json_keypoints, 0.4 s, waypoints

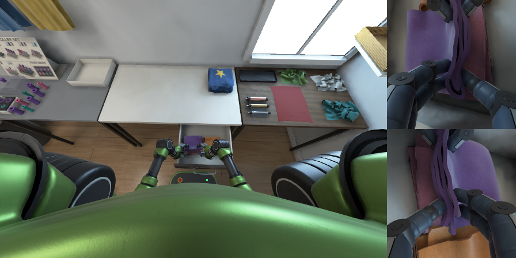R 348 -42 718, 44 53 -73, 86 0 52, 5, tips 0 -12 146, 12 9 146, -12 11 147. L 348 50 717, 43 -53 -73, -86 1 -51, 5, tips 0 15 146, 12 -8 147, -12 -7 147. Base. Head 0 66. Camera 91 0 1640, 41 0 -91, 0 -100 0
{"right": {"points": [295.3, -105.0, 804.9, 337.6, -41.9, 711.1, 358.9, -42.0, 724.0], "thumb": [0.0, -12.0, 146.2], "index": [11.5, 8.6, 146.4], "middle": [-11.5, 11.3, 146.9]}, "left": {"points": [296.5, 113.4, 805.0, 337.2, 49.9, 710.8, 358.8, 49.7, 723.6], "thumb": [0.0, 14.6, 145.8], "index": [11.5, -7.9, 146.9], "middle": [-11.5, -7.4, 147.0]}, "base": [0.0, 0.0, 0.000], "head": [-0.001, 1.149]}

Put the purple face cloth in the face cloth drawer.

{"right": {"points": [292.6, -105.0, 803.4, 335.7, -41.9, 710.3, 352.9, -42.0, 720.3], "thumb": [0.0, 16.0, 130.2], "index": [11.5, -11.5, 136.6], "middle": [-11.5, -10.5, 137.1]}, "left": {"points": [292.8, 114.1, 802.4, 334.4, 50.6, 708.9, 351.8, 50.4, 718.9], "thumb": [0.0, -12.5, 131.4], "index": [11.5, 13.9, 136.2], "middle": [-11.5, 14.6, 135.9]}}
